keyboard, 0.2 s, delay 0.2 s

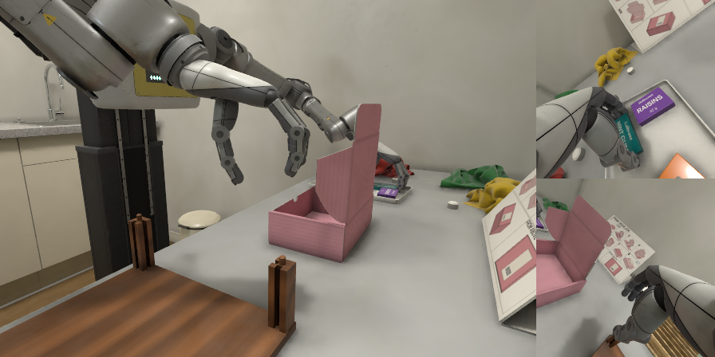R -6 84 394, 20 98 -3, 97 -21 -10, 55, tips 13 15 134, 25 87 135, 7 86 135, -12 88 132. L 374 257 953, 0 100 0, -89 0 46, 75, tips 11 -5 134, 25 -96 135, 6 -97 135, -11 -97 131. Base. Camera 1037, 0 24 97, 100 -1 0

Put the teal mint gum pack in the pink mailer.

R> x1 L> a1 r18 s1 x15
